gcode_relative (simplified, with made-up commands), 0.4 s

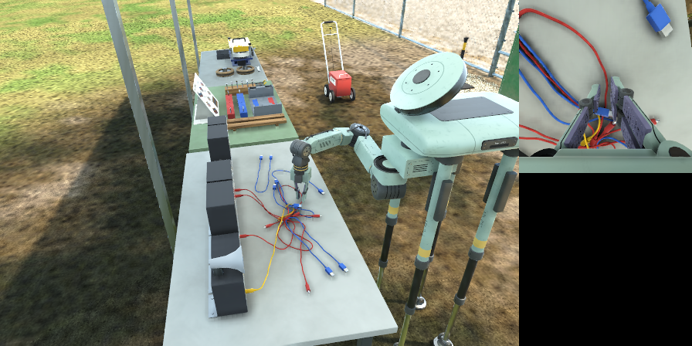R 539 -189 856, 0 0 -100, -87 49 0, 17. Base. Camera 820 1087 1808, -7 -85 -53, -99 12 -7

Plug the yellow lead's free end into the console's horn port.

G91 G1 X-1.4 Y-0.2 Z-17.0
